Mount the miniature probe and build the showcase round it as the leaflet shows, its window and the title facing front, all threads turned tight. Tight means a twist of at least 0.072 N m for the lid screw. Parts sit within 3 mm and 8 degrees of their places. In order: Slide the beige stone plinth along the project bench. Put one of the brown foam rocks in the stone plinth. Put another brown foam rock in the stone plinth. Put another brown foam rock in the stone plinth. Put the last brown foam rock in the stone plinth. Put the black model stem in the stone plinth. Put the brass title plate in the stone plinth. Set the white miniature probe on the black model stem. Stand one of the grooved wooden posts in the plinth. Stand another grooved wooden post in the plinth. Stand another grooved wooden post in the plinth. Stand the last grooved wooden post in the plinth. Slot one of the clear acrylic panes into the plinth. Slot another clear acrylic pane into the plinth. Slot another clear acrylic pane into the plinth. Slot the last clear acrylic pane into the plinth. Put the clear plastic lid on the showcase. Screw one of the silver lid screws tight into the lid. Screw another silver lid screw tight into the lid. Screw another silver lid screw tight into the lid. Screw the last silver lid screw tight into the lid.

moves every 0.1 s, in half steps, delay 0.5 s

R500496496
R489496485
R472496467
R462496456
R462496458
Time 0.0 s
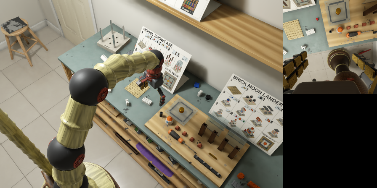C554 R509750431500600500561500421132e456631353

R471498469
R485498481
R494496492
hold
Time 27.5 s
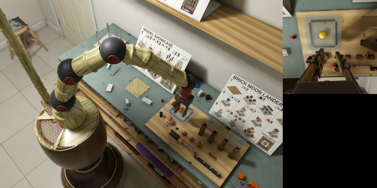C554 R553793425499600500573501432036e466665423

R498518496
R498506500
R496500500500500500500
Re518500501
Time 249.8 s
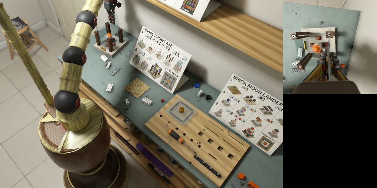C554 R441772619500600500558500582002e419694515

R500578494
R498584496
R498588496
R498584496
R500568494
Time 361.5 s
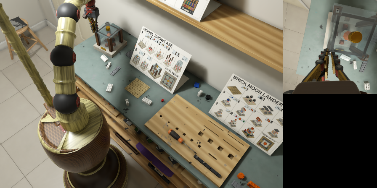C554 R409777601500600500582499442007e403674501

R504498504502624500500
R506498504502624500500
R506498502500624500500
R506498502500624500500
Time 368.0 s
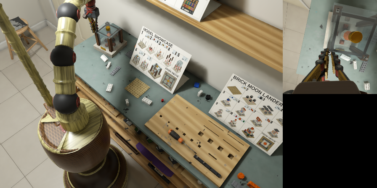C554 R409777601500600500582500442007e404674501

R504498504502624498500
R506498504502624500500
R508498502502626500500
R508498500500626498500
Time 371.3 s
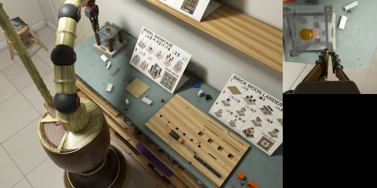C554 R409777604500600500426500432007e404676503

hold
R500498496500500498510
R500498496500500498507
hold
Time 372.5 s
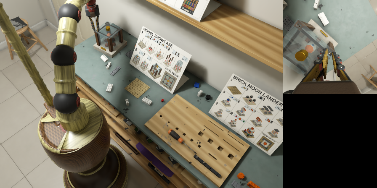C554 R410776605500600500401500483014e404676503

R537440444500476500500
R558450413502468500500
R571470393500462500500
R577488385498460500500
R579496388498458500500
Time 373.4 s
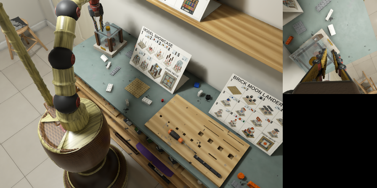C554 R423765586500600501409500459019e410659484

R579506386498450498500
R579506386498450498500
R579506386498448498500
R579506386498448498500
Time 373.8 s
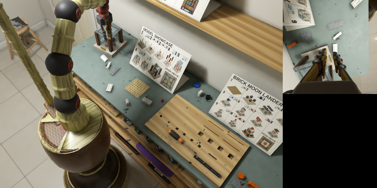C554 R440766562499600501426500432019e415650468

R579508386498446500500
R581510386498446500500
R581510388498446498500
R579510388498444498500
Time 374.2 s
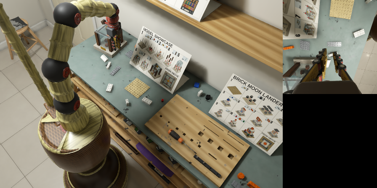C554 R456768539500600501455501411019e418645454

R579510386498444498500
R579510386498444498500
R581510388498444498500
R581512388498444498500
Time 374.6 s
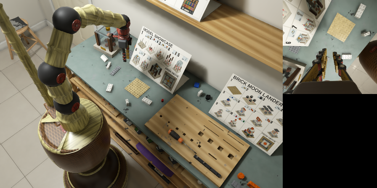C554 R472770515499600501492501400019e421643443

R581512386498444498500
R579512386498444498500
R581512386498444498500
R581514386498444496500
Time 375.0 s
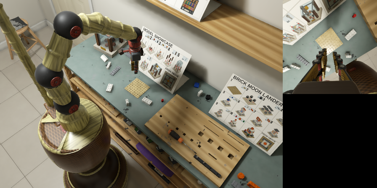C554 R488773492499600501531501405019e424642436

R581514386498444496500
R579514388498444498500
R581512388496444498500
R581514388496446498500
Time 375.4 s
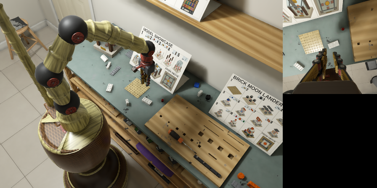C554 R505776469498600501566502425019e431644430

R581516388498446498500
R579516388498448498500
R579516388498448496500
R579516388498450496500
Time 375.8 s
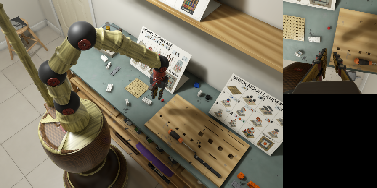C554 R521779445499600501590502457019e442647425

R579518388498450498500
R581518388498452498500
R581518390498454498500
R579520390496454496500
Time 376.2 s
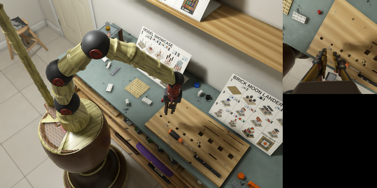C554 R538783422498600501600502494019e455653417

R577522389496456496500
R577526389498458498500
R577532393498460498500
R571538401498464498500
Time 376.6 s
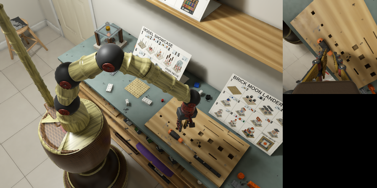C554 R554787398499600501596501529019e469662407

R551546426498472496500
R532546455498478496500
R513536481
R504518496498496498500
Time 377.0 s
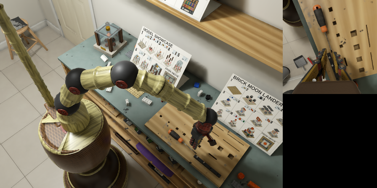C554 R570793375499600500582501557019e482676395

R500508502
hold
R498498500
hold
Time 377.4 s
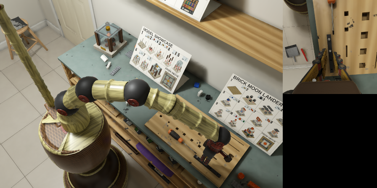C554 R580803362499600500569501572019e489687389

hold
hold
R498496502
R496496506
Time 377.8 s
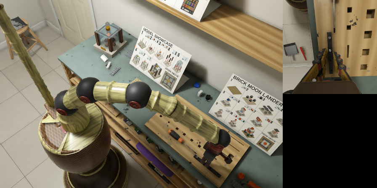C554 R580805361500600499569501572019e489688389

hold
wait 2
R496514500
R496528500500500500481
R496526502
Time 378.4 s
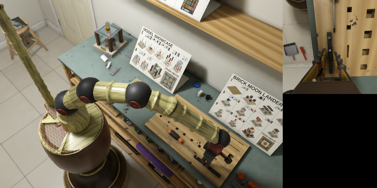C554 R580805362500600499569501572019e489688389

R498508500500500498500
hold
hold
hold
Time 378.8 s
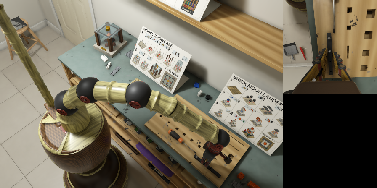C554 R580808362500600499569501572019e490690389

hold
hold
hold
R498490502
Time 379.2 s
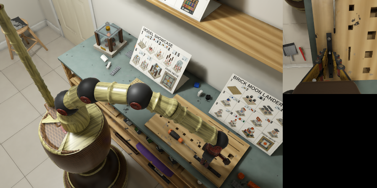C554 R580809362500600499569500572008e490690389

R498482502
R498476500
R496472504
R489460518500496500500
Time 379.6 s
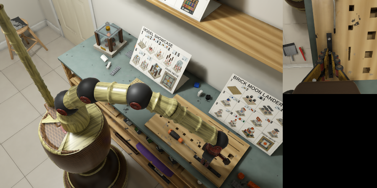C554 R580809362500600499569500572008e490690389

R480448541500490500500
R464450576500486500500
R449462606500482500500
R440476621500480502500
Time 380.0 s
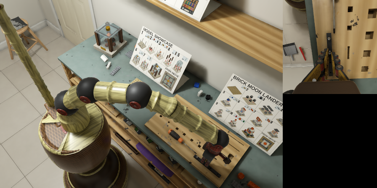C554 R580806362500600500569500572007e489688389

R438484623502478502500
R436492621502478502500
R436494619502478502500
R434496621502476502500
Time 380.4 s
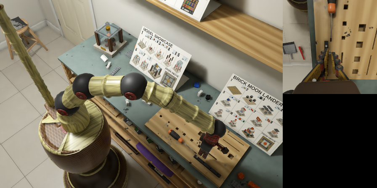C554 R573798377501600499562500579007e482676398

R434496621502476502500
R434498621502474500500
R434498621502474500500
R432498621502474502500
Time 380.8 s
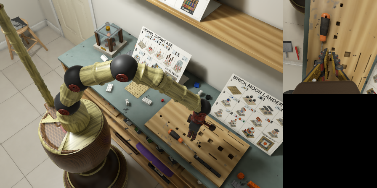C554 R561796402501600499549501587007e474667410

R434496621502474502500
R434496621502472502500
R434496619502472500500
R434496621502472500500
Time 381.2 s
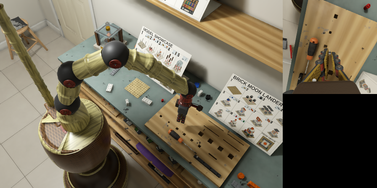C554 R548796428501600499532501595007e465661421

R432494621502472502500
R434494621502472502500
R434494621502472502500
R434492621502472500500
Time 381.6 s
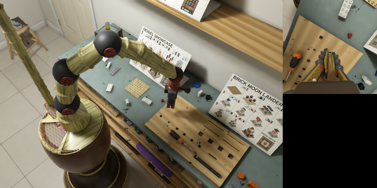C554 R535796453501600499513501599007e458657432

R436490621504470500500
R436488619504470502500
R436488619502472502500
R436486621502472502500
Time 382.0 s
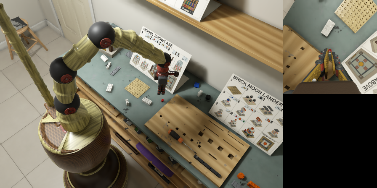C554 R521795478500600499493501600007e451656443

R436486621502472500500
R436484619502472502500
R436482619502472502500
R438478619504472502500
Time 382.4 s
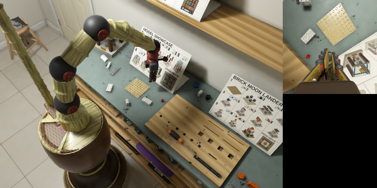C554 R508794503501600499472501596007e445656453

R438478619504472500500
R440474619502474500500
R438474617502474502500
R440472619502474502500
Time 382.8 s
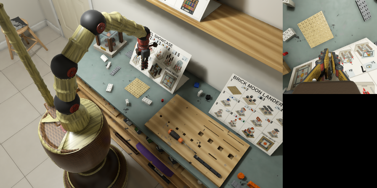C554 R494791529500600499454501589007e440658465

R440470617502476500500
R440464617502476500500
R441462615504476502500
R443460615502478502500
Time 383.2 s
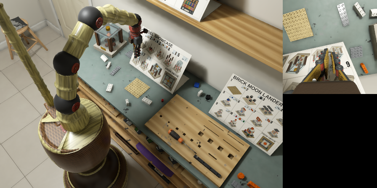C554 R482786554500600499437501578007e435662477

R445458614502480500500
R445454614502480500500
R449454606502480500500
R460464586502484500500
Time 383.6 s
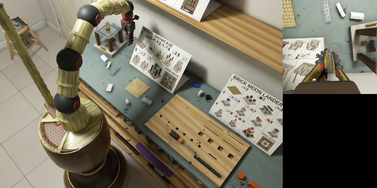C554 R469780579500600499425501566007e431669490

R471478563504490500500
R484492533
R496502510502498502500
hold
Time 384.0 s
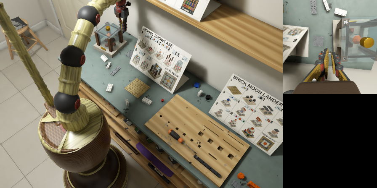C554 R458772603500600499416501554007e427682504

hold
R500496496
hold
hold
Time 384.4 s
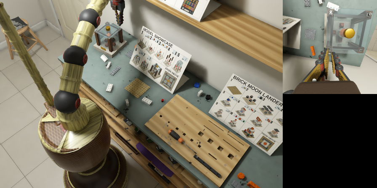C554 R454770613500600500413500549007e425690511

hold
R500496494
R502496490
hold
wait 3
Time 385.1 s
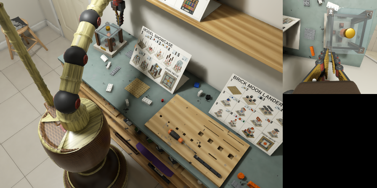C554 R454770613499600500413500549007e426690511

R498506494500498498500
R498514492
R498516494502498500500
R498510496
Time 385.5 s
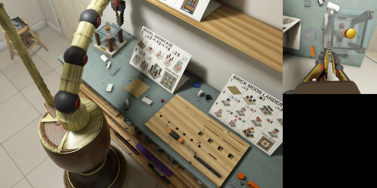C554 R454770612499600500413500549007e426689510

R500504496
hold
hold
R498496496
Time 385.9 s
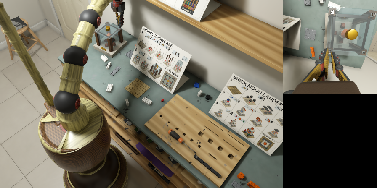C554 R454773612500600500412500548007e425689510

hold
hold
R500502496
R500506496
